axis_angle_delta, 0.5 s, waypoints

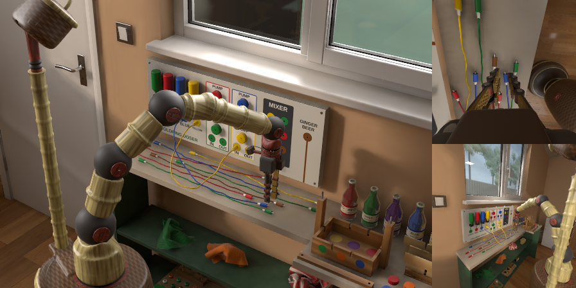R 671 -65 53, 1 1 -100, -87 -50 -1, 19. Base. Camera -513 -1530 1346, 47 73 -50, 84 -54 0

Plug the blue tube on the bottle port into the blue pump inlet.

position: -2.1 2.7 -2.9; rotation: -0.25 -0.03 0.97 3.4
base: 0.0 0.0 0.0
